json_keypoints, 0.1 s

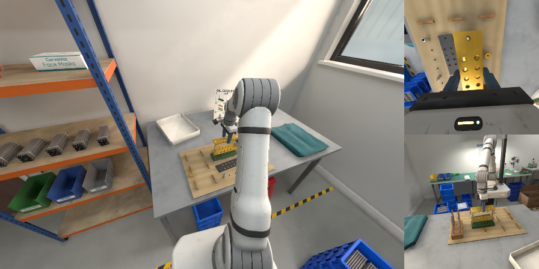R 600 -159 991, 2 1 -100, 99 13 2, 54. Base. Camera 6 132 1559, 75 -17 -64, -22 -98 0
{"arm": {"points": [597.8, -160.0, 1110.8, 563.6, -163.4, 990.1, 636.6, -153.6, 991.6]}, "base": [0.0, 0.0, 0.000]}

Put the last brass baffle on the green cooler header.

{"arm": {"points": [599.2, -160.2, 1105.6, 571.0, -163.1, 984.8, 633.2, -154.8, 986.4]}}
